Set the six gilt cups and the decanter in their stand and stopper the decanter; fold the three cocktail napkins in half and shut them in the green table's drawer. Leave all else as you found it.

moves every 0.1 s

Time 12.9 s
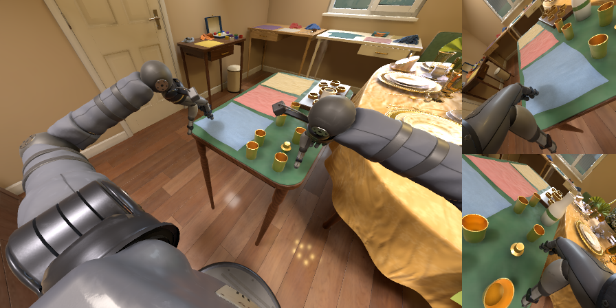C546 R556589336500600500557500582096t515488623i521606624m504606625r487607622l472604602e604553264 L471586372500600500444500417096t515512623i521394624m504394625r487393622l472396602e391567317 E534546

hold
R500498500 L500498500
R500493500e500494500 L500493500e500494500
R500487500e500487500 L500487500e500487500
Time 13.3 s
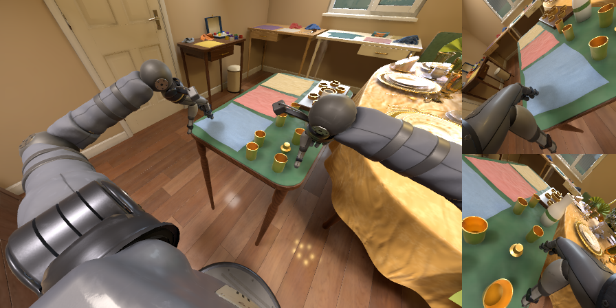C546 R556588336500600500557500582096t515488623i521606624m504606625r487607622l472604602e604554264 L471586372500600500444500417096t515512623i521394624m504394625r487393622l472396602e391568317 E534546

R500482499e500482500 L500482499e500482500
R500477499e500479500 L500477499e500478501
R500478500e500480500 L500478500e500478501
R500481500e500482500 L500481500e500481500
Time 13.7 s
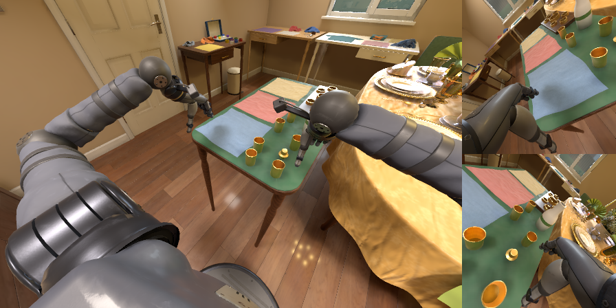C546 R556587336500600500557500582096t515488623i521606624m504606625r487607622l472604602e604553265 L471584372500600500444500417096t515512623i521394624m504394625r487393622l472396602e391567317 E534546

R500481500e500481500 L500481500e500481500
R500482500e500481500 L500482500e500482500
R500483500e500483500 L500483500e500483500
R500483500e500483500 L500483500e500483500
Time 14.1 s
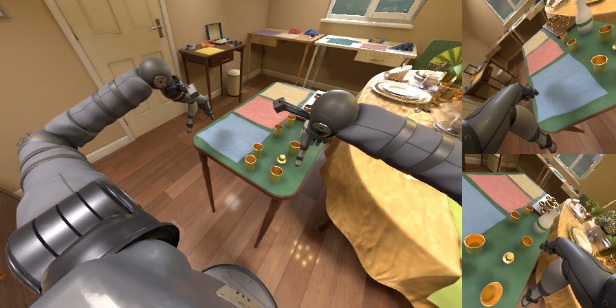C546 R556586336500600500557500582096t515488623i521606624m504606625r487607622l472604602e604553265 L471584372500600500444500417096t515512623i521394624m504394625r487393622l472396602e391567317 E534546

R500483500e500483500 L500483500e500483500
R500483500e500483500 L500483499e500483500
R500485500e500485500 L500485499e501486500
R500483499e500483500 L500482500e500483500
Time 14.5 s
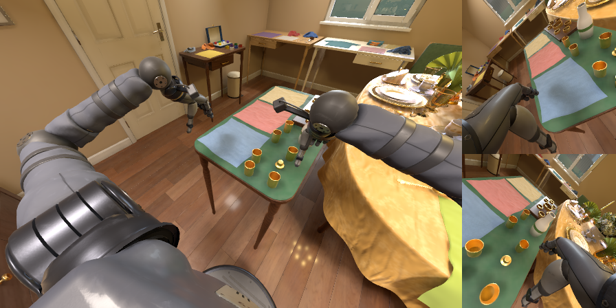C546 R556587336500600500557500582096t515488623i521606624m504606625r487607622l472604602e604553265 L471584372500600500444500417096t515512623i521394624m504394625r487393622l472396602e391567317 E534546

R500482499e501482500 L501482500e500482500
R501481500e500481500 L500481500e500480500
R501481500e500481500 L500481500e500481500
R500481500e500481500 L500481500e500482500
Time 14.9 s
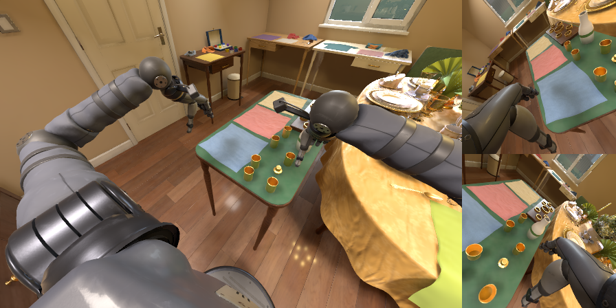C546 R556587336500600500557500582096t515488623i521606624m504606625r487607622l472604602e604553264 L471584372500600500444500417096t515512623i521394624m504394625r487393622l472396602e391567317 E534546

R500483500e500482500 L500483500e500483500
R500488500e500486500 L500487500e500487499
R500493500e501491500 L500493500e500493499
hold
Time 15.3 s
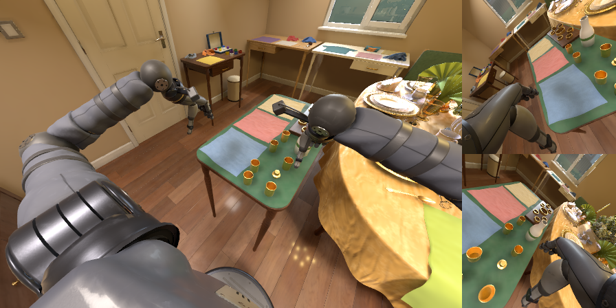C546 R556588336500600500556500583096t515488623i521606624m504606625r487607622l472604602e604553265 L471586372500600500444500417096t515512623i521394624m504394625r487393622l472396602e391567317 E534546

hold
hold
hold
L500499499
E510496
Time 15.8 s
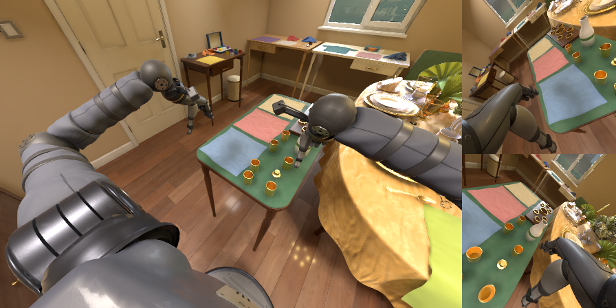C546 R557588336500600500557500582096t515488623i521606624m504606625r487607622l472604602e604553264 L471586372500600500443500418096t515512623i521394624m504394625r487393622l472396602e391567317 E534546

E534488
E567476
E599465
R500500499 E619457
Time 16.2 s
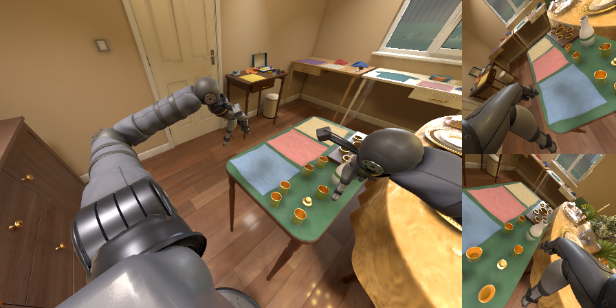C540 R585590313500600500579500562096t515488623i521606624m504606625r487607622l472604602e609555230 L514588373500600500421500438096t515512623i521394624m504394625r487393622l472396602e422569344 E552540

E623456
E609461
E580471
E546483
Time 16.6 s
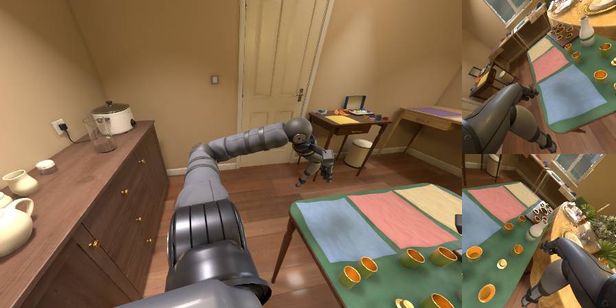C531 R613594266500600500598500521096t515488623i521606624m504606625r487607622l472604602e599558181 L575591351500600500402500478096t515512623i521394624m504394625r487393622l472396602e479573365 E578531

hold
hold
hold
hold
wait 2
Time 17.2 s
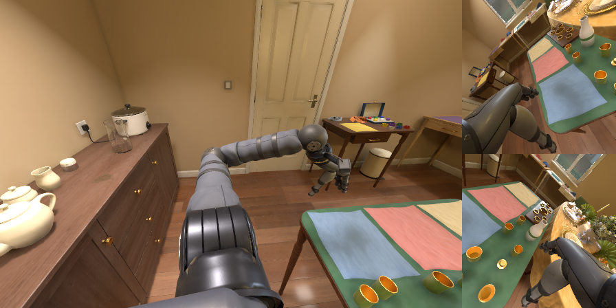C530 R614594261500600500599500517096t515488623i521606624m504606625r487607622l472604602e596559177 L580591348500600500401500483096t515512623i521394624m504394625r487393622l472396602e485573366 E580530

R502499497 L504499496
R504499494500499500500 L509499491500501500500
R506499489 L514498487500502500500
R507499486500499500500 L517499484500502500500e505423498
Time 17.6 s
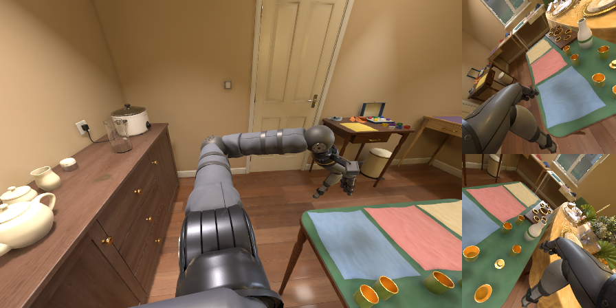C530 R616594258500600500598500518096t515488623i521606624m504606625r487607622l472604602e596558173 L584591344500600500401500485096t515512623i521394624m504394625r487393622l472396602e485557367 E580530

R510498481500498500500 L522498479500502499500e519425491
R512497478500497500500 L530499472500504499500e534434486
R515498474500497500500 L534499468500505500500e541448484
R517498470500497500500 L535499467499505500500
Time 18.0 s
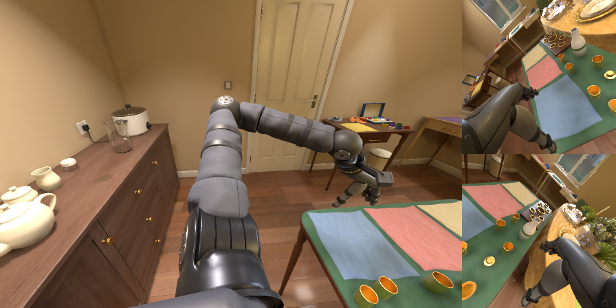C530 R621593249500600500598500522096t515488623i521606624m504606625r487607622l472604602e596559163 L596591333499600501401499490096t515512623i521394624m504394625r487393622l472396602e498528361 E580530

R518497469500497500500 L535498467499504499500
R517496469500497500500 L534498467499504499500
R517496469500497500500 L533498467500505499500
R517496469500497500500 L534498468500505499500
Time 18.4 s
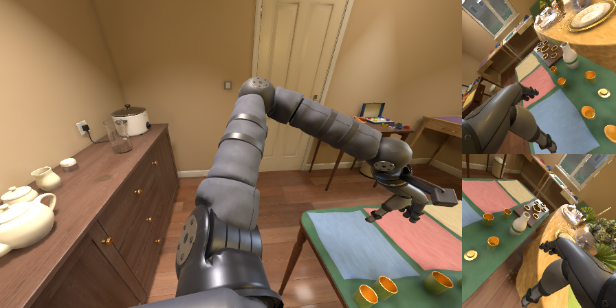C530 R629592235500600500596500526096t515488623i521606624m504606625r487607622l472604602e593559150 L611591319500600501400500497096t515512623i521394624m504394625r487393622l472396602e518517352 E580530

R518497469500497500500 L534498468500504499500e539496481
R518497470500497500500 L534498468499504500500e537505484
R516497472500497500500 L533499470499504500500e535505482
R514497475500497500500 L532499471500504499500e533506481
